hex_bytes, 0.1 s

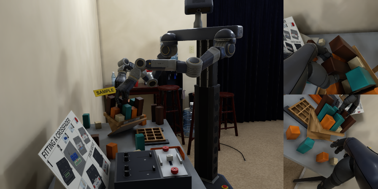R -153 342 1626, -15 99 -8, 2 -8 -100, 96, tips 15 -12 123, 24 106 124, 0 97 127, -11 41 67, -22 39 60. L -125 330 1333, -10 99 12, 72 -1 70, 32, tips 17 -23 124, 24 -70 125, 7 -71 125, -10 -43 56, -22 -42 51. Base. Camera 1378, -1 21 98, 100 4 0

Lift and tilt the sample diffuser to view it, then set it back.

82B7C57A682B82289100080080080080080080081C8467F8800800800800800800800800800800800800D20800800800800800800800800800800800800800800800800800800
